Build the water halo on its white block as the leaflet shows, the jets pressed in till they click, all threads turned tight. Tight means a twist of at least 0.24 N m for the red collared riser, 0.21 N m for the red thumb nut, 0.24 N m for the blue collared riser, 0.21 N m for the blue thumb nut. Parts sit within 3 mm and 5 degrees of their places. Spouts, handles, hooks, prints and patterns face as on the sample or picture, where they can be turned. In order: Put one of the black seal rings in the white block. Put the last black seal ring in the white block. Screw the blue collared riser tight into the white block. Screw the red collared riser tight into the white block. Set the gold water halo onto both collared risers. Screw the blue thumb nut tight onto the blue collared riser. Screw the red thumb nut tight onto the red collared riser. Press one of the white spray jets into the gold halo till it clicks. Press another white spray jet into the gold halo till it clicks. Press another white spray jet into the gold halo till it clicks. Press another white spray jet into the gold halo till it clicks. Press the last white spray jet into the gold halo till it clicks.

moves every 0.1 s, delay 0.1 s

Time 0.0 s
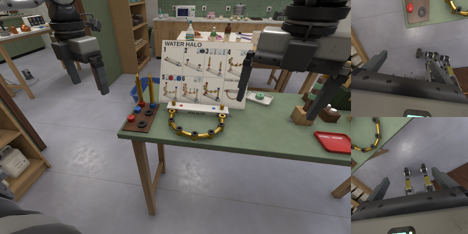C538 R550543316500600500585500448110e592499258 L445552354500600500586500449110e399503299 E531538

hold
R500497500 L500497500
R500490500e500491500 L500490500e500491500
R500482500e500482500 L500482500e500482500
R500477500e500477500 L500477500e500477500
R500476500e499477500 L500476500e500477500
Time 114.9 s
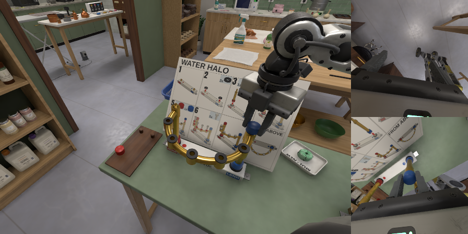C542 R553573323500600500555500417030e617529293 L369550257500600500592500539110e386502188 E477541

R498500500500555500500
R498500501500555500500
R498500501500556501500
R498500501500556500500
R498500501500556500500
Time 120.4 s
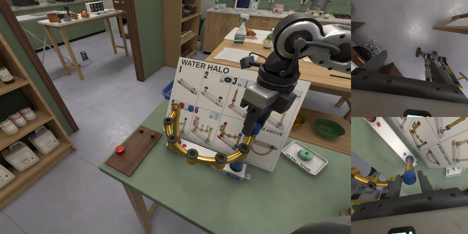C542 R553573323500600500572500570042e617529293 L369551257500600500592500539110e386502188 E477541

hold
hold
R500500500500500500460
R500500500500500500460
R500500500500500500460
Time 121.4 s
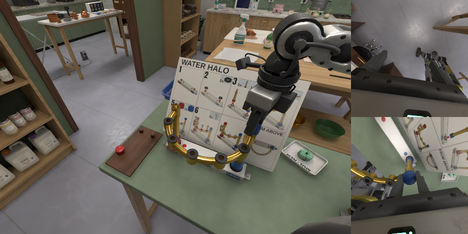C542 R553573323500600501580500560031e617529293 L369551257500600500592500539110e386502188 E477541

R500500500499555500500
R500500500500556500500
R500500500500556500500
R500500500500555500500
R499500500500555500500
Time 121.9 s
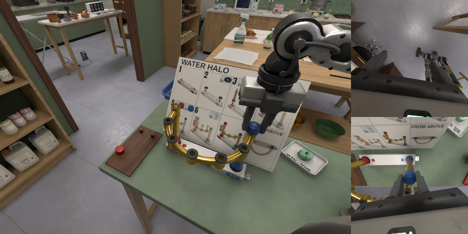C542 R553573323500600500589500454031e617529293 L369550257500600500592500539110e386502188 E477541

R499500500500556501500
R499500500500556501500
R499500500500555500500
R499500500500555501500
R498500501500556501500
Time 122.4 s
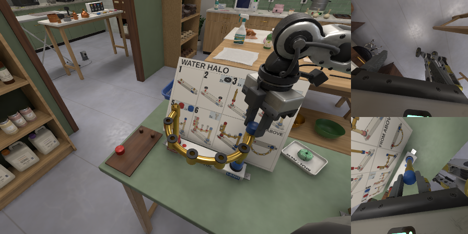C542 R553573323500600500517500402031e617529293 L369550258500600500592500539110e386502188 E477541

R498500501500556500500
R498500501500556500500
R499500501500556500500
R499500502501556500500
R499500502501555500500
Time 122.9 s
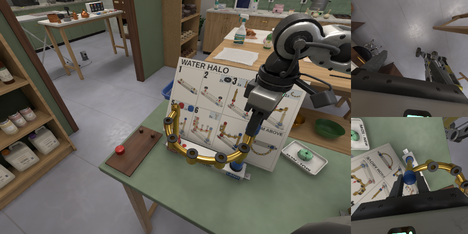C542 R553573323500600500418500443031e617529293 L369550258500600500592500539110e386502188 E477541

R499500502501555500500
R499500502501556500500e500496500 Le500500500
R499500502501556500500
R500500502501556500500
R500500502500556500500
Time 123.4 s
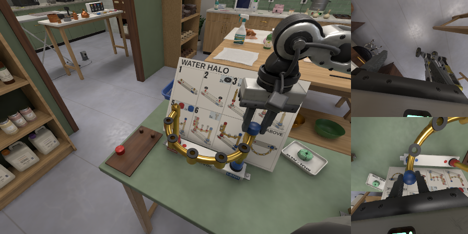C542 R553573323500600500405500531031e618528293 L369551258500600500592500539110e386502188 E477541

R500500502500556500500
R500500502500556500500
R500500502500556500500
R500500502500556500500
R501500501500552500500
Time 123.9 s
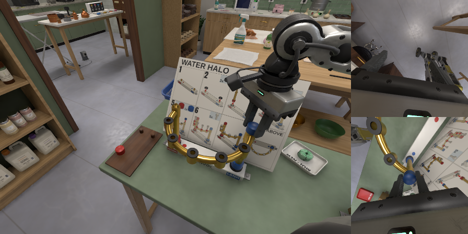C542 R553573323500600500477500597031e618529293 L369551258500600500592500539110e386502188 E477541

R501500501500533500500
hold
R501500501500502500500
hold
R501500501500500500511
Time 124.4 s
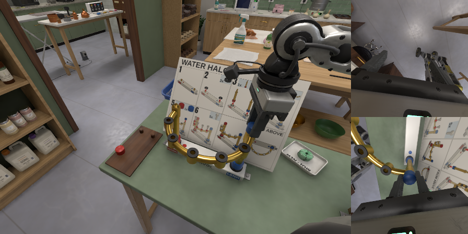C542 R553573323500600500517500599031e618529293 L369551258500600500592500539110e386502188 E477541

hold
hold
hold
R500500500500496500500
R500500500500477500500
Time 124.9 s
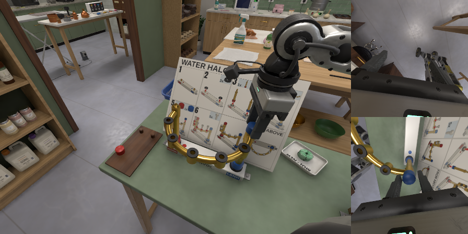C542 R553573323500600500515500599042e618529292 L369551258500600500592500539110e386502188 E477541

R500500500500457500500
R500500500500447500500
R500500500500445500500
R500500500500444500500
R500500500501444500500
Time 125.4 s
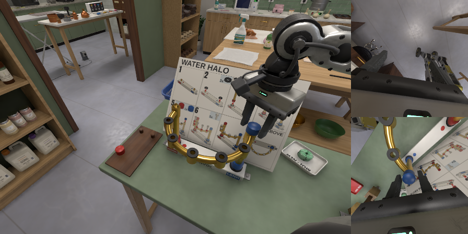C542 R553573323500600500438500579042e618529292 L369551257500600500592500539110e386502188 E477541

R500500500501444500500
R500500500500444500500
R500500500500445499500e500496500 Le500500501
R500500500500445500500
R499500500500444500500
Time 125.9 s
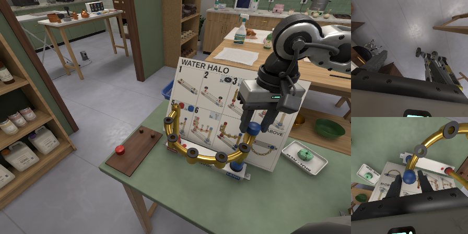C542 R553573323500600500403500477042e618528292 L369551258500600500592500539110e386502188 E477541

R500501500500444500500
R500500500500444500500
R500500500500445500500
R500500500500445500500
R500500500500444500500
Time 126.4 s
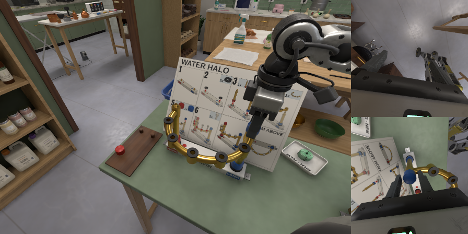C542 R553573323500600500460500409042e617529293 L369550257500600500592500539110e386502188 E477541

R500500500500444500500
R500500500500445500500
R500500500500445500500
R500500500500444500500
R500500500500444500500
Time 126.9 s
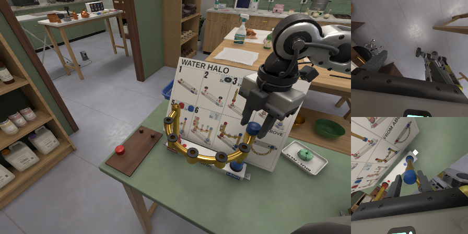C542 R553573323500600500558500418042e617529293 L369550257500600500592500539110e386502188 E477541

R500500500500445500500
R500500500500445500500
R500500500500444500500
R500500500500444500500
R500500500500445500500e499498499
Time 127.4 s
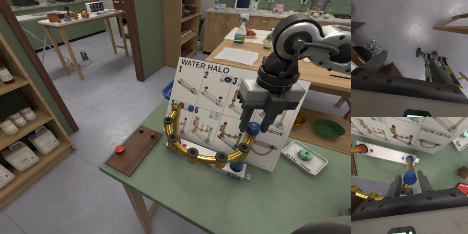C542 R553573323500600500598500518042e617529293 L369550257500600500592500539110e386502188 E477541

R500500500500445500500
R500500500500448500500
R500500500500467500500
R500499500500488500500
hold
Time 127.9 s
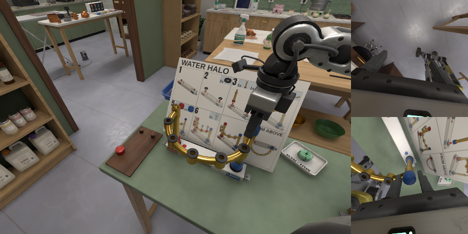C542 R553574323500600500564500577042e617529293 L369551258500600500592500539110e386502188 E477541

R500500500500500500460
R500500500500500500460
R500500500500500500460
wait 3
R500500500500500500490
R500500500500500500490
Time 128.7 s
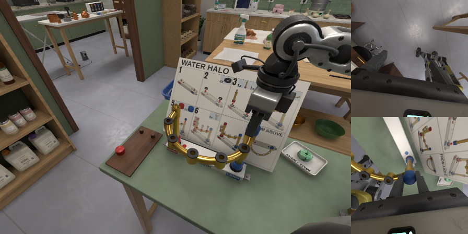C542 R553574323500600500563500577030e617529293 L369551258500600500592500539110e386502188 E477541

R500500500500504500490
R500500500500523500500
R500500500500543500500
R500501500500552500500
R500501500500554500500
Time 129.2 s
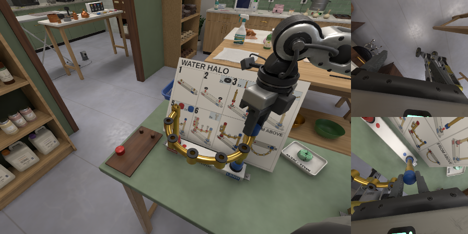C542 R553574323500600500590500544030e617530293 L369551257500600500592500539110e386502188 E477541

R500501500500555500500
R500501500500555500500
R500501500500554500500
R499501500500554500500
R499501500500554500500
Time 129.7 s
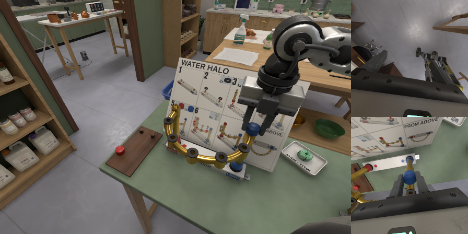C542 R553574323500600500586500448030e618530292 L369551258500600500592500539110e386502188 E477541

R499501500500555500500e500496500 Le501500500
R499501500500556500500
R499500501500557501500
R500500501500536501500
R500500501500514500500
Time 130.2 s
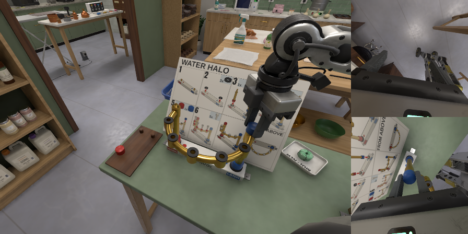C542 R553573323500600500509500400031e617529292 L369551258500600500592500539110e386502188 E477541

hold
hold
R500500501500501500516
hold
hold
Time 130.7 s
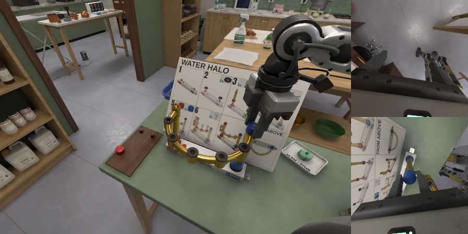C542 R553573323500600500504500400046e618529292 L369551257500600500592500539110e387502188 E477541

hold
R500499500
R500494500
R499487500
R497479499500499500500
R492474499500497500503
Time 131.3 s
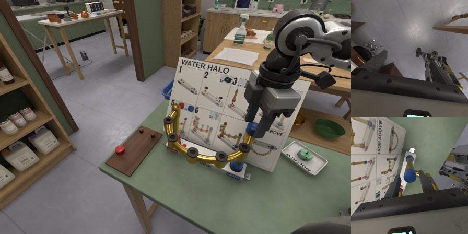C542 R553569323500600500504500400046e617528294 L369551257500600500592500539110e386502188 E477541

R481480498500493500500
R469490497500489500500
R459497496500485500500
R453500495500483500500e466487534
R451500494500482500500e461486533
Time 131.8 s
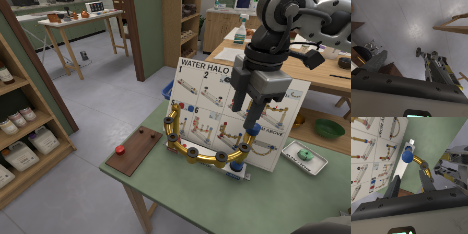C542 R538562322500600500523500403049e604522308 L369551258500600500592500539110e386501188 E477541

R451500495500481500500e458489531
R452502497500481500500e456493528
R453504499500482501500e456494523
R453506501500482501500
R454508504500482501500
